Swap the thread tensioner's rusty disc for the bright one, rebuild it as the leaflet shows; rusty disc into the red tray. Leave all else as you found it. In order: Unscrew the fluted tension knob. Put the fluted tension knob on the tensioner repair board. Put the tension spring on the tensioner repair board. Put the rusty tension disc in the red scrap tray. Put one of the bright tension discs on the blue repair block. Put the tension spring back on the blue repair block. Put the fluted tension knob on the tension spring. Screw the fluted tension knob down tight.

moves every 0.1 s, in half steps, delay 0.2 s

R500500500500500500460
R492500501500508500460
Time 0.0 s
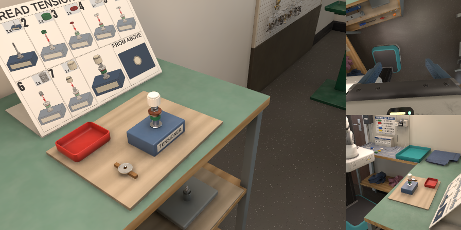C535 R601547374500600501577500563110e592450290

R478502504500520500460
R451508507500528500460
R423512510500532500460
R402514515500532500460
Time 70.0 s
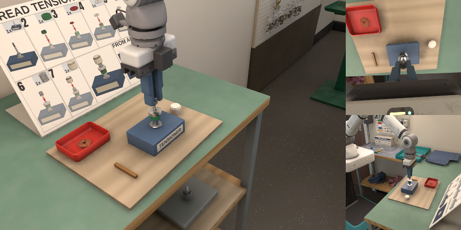C535 R487585389500600500562500579015e539483325

R500510500
R500510500
R500508500
R500510498
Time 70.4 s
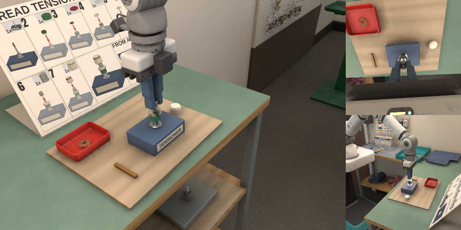C535 R487587389500600500562500579015e539484326

R500508498
R500504500
hold
hold
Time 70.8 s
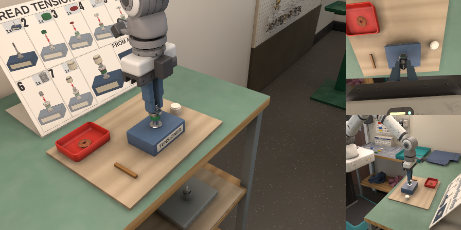C535 R487589389500600500562500579015e539485327

R502500500500500500511
hold
hold
hold
R500496500
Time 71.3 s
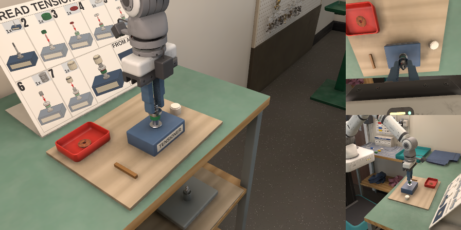C535 R487589389500600500562500579024e539485327

R500484500
R500468500
R502456502
R505454513500500500513
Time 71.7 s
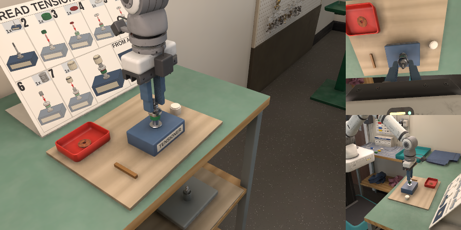C535 R487587389500600500562500579026e539485326

R518466540
R533484570
R544504589
R542522588
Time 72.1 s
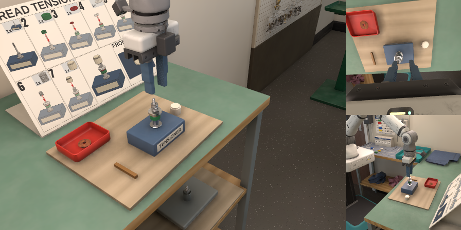C535 R490579395500600500562500579034e541483326

R532550567
R520574544
R510578521
R503568506
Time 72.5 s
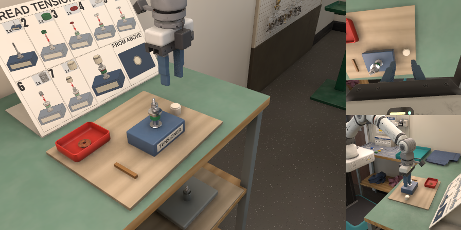C535 R497586412500600500562500579039e543493337

R500546498
R500528498
R500512500
hold
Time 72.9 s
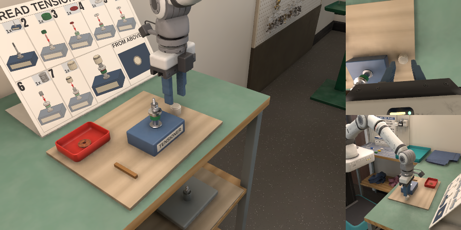C535 R498599413500600500562500579039e542501342

hold
hold
R500510498
R500520498
R500528500
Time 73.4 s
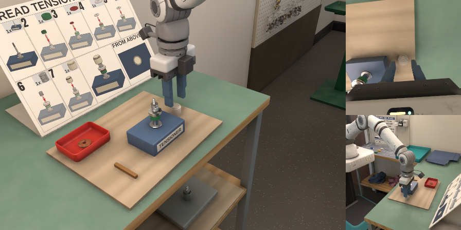C535 R498601413500600500562500579039e542502342

R498528500
R500522500
R500516500
R500510500
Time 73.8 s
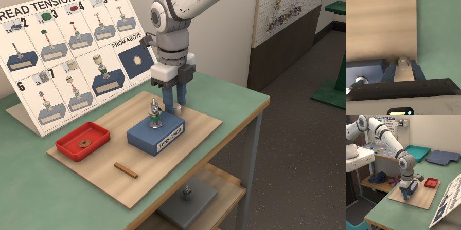C535 R498606413500600500562500579039e541505343

hold
hold
R500500498500500500493
hold
hold
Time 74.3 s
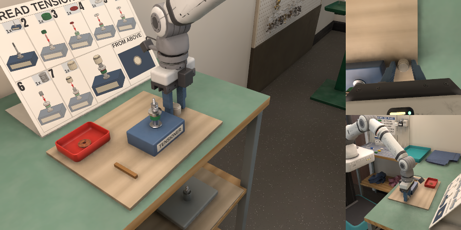C535 R498608413500600500562500579039e541506343

R502498500500500500493
hold
R500498500500500500493
hold
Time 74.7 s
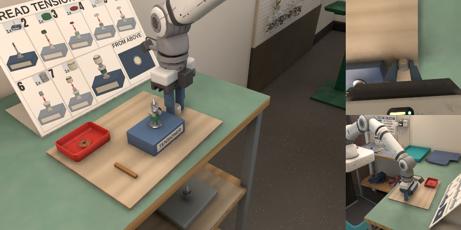C535 R498608413500600500562500579025e541506343

R500500500
hold
hold
hold
R500486500
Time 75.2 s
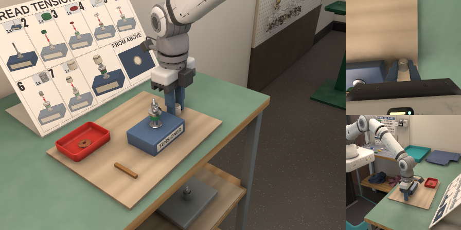C535 R498608413500600500562500579025e541506343

R500470500
R500442500
R500420498
R499404494
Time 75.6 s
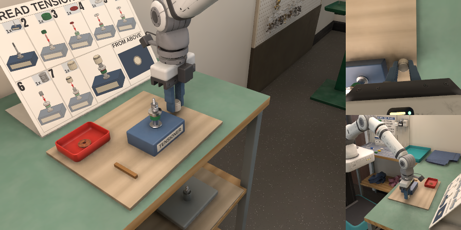C535 R498604413500600500562500579025e541504343

R494402483
R482416462
R472438439
R465464426
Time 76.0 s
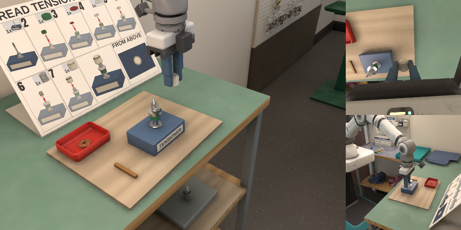C535 R497584411500600500562500579025e543494338

R463486422
R468502433
R477510448
R487516469
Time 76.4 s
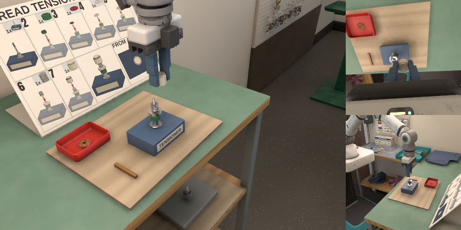C535 R490578395500600500562500579025e542484328

R493516487
R496510496
hold
hold
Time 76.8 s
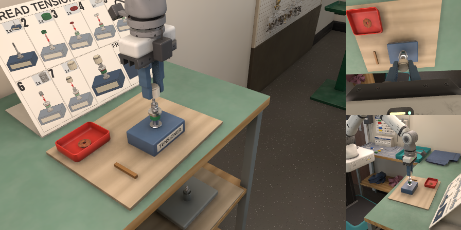C535 R487581389500600500562500579025e540482325

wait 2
R502502500
R502504500
R502506500
R500508500
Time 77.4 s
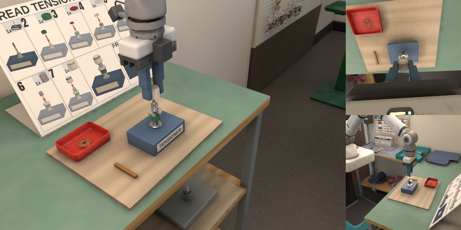C535 R487581389500600500562500579025e540482325

R500508500
R500508500
R500508498
R500508498
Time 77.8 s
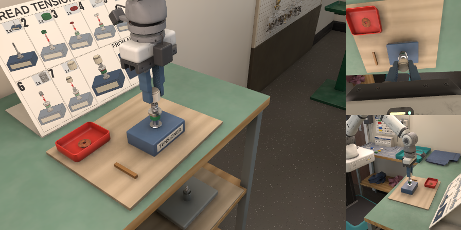C535 R487583389500600500562500579025e540483325

hold
hold
hold
R500500500500544500500
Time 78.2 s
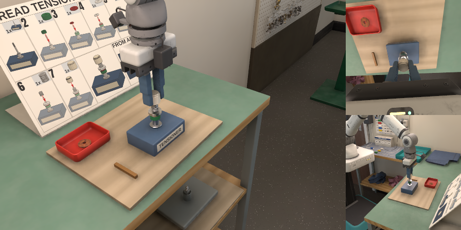C535 R487584389500600500562500579024e540483325

R500500500500586500500
R500500500500604500500
R500500500500604500500
R502500500500604500500
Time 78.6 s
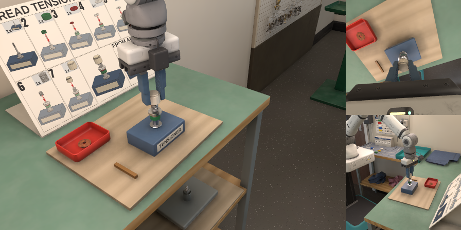C535 R487584389500600500592500539024e540483325

R502500500500606500500
R502500500500606498500
R502500500500604498500
R502500500500604498500
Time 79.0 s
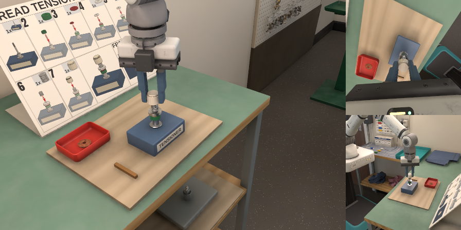C535 R487584389500600500596500471024e540483325

R502500500500606498500
R502500500500606498500
R502500500500604498500
R502500500500604498500
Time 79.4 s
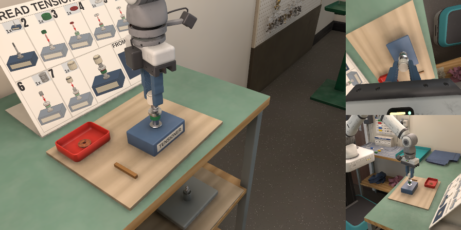C535 R487584389499600500539500408024e540483325

R502500500500606498500
R502500500500606498500
R502500500500598498500
R502500500498562498500
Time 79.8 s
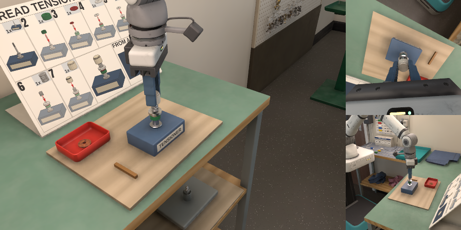C535 R487584389499600500472500404024e540483325

hold
hold
R500500500500500500500
hold
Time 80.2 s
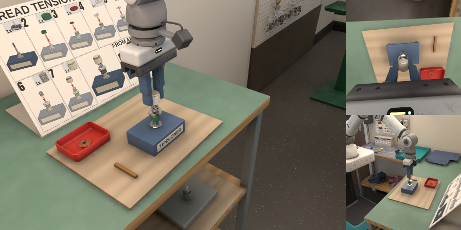C535 R487584389500600500438500421024e540483325

hold
R500500500500500500511
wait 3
R500500500500492500500
R500500500500454500500
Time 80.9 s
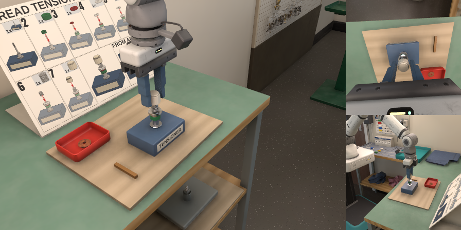C535 R487584389500600500438500421035e540483325

R500500500500412500500
R500498498500392500500
R502498498500388500500
R502498500500388500500
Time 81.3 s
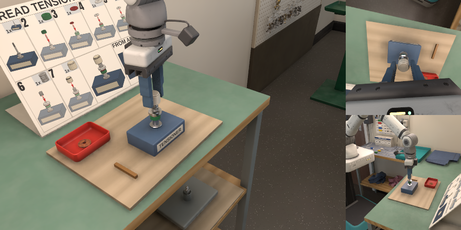C535 R487585389500600500478500403035e540483325

R500500500498388500500
R500500500498388500500
R500500500500388500500
R500498500500388502500
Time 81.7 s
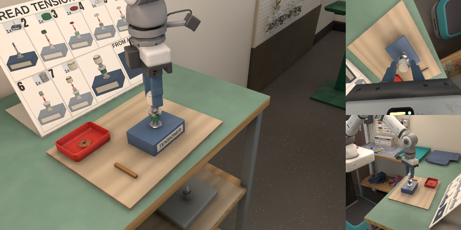C535 R487584389500600500548500413035e540483325

R500498498500388500500
R500500500500388500500
R500500500500388500500
R500500500498388500500
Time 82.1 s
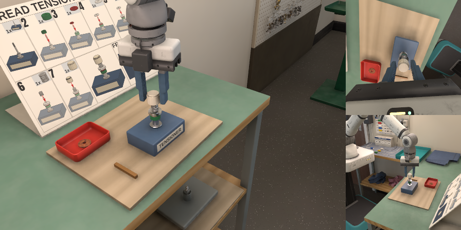C535 R487584389500600500597500477035e540483325

R500498500498388500500
R500500500500388500500
R502500500500390500500
R502500498500388500500
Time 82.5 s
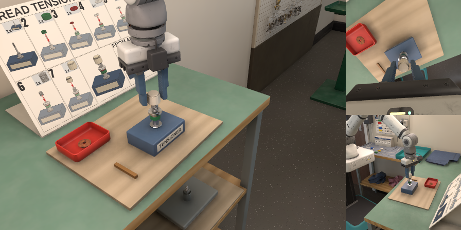C535 R487584389500600500582500557035e540483326

R500500500500388500500
R500498500500388500500
R500498500500388500500
R500500498500388500500
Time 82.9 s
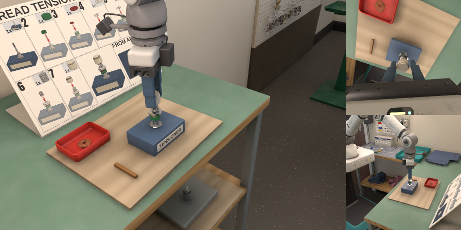C535 R487584389500600500513500599035e540483325

R500500498500388500500
R500498500500388500500
R500498500498388502500
R500500500498388502500
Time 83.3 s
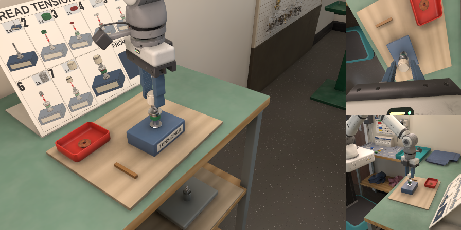C535 R487584389500600500427500569035e540483325

R502500500500390500500
R500500500500390500500
R500498500500396500500
R500500500500434500500
